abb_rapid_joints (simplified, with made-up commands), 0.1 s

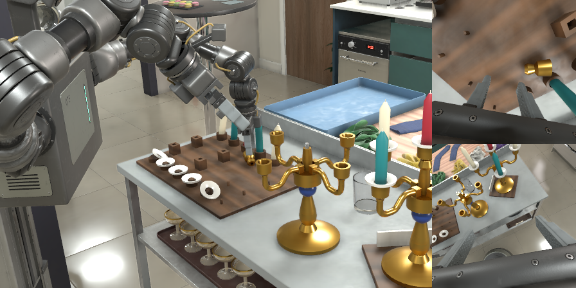R joints 147 54 -106 121 -68 18 144, 497 -277 525, 55 30 -78, 39 -92 -8, 110. L joints 98 57 -124 82 -60 7 104, 528 520 105, 6 -1 -100, 20 98 0, 48. Torso joints 921. Camera 541 -1300 889, -6 92 -39, 100 4 -7
T_ROB_R: MoveAbsJ [146.6,54.5,-105.8,121.5,-68.3,18.0,144.1], v10, fine, tool0;
T_ROB_R: g_MoveTo 110.0;
T_ROB_L: MoveAbsJ [98.2,56.8,-124.4,81.7,-59.7,7.4,104.4], v10, fine, tool0;
T_ROB_L: g_MoveTo 47.5;
Set_torso [921.5];

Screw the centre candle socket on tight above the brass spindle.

T_ROB_R: MoveAbsJ [146.8,54.3,-105.7,121.1,-68.5,18.3,144.0], v20, fine, tool0;
T_ROB_L: MoveAbsJ [99.2,60.3,-123.6,83.2,-59.1,6.4,92.8], v150, fine, tool0;
Set_torso [919.0];
